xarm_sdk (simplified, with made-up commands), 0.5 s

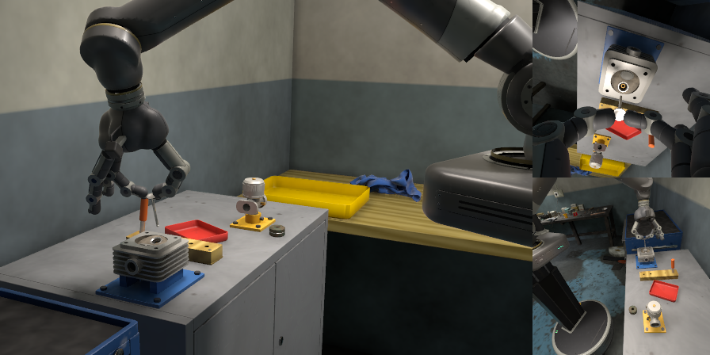R 565 374 171, 11 -29 -95, 82 57 -7, 10, tips 0 -20 159, 30 94 176, 0 13 160, -30 95 176. Camera -292 917 436, 70 -68 -22, -69 -72 2
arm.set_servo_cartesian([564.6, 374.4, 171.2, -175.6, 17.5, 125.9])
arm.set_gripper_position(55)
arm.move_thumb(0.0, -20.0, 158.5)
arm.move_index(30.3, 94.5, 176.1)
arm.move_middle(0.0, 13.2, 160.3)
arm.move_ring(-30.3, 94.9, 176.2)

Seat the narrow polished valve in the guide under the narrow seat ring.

arm.set_servo_cartesian([566.5, 378.8, 142.5, -174.0, 16.8, 125.6])
arm.set_gripper_position(0)
arm.move_thumb(0.0, -9.4, 152.3)
arm.move_index(30.3, 94.4, 176.2)
arm.move_middle(0.0, -3.1, 150.9)
arm.move_ring(-30.3, 94.8, 176.2)
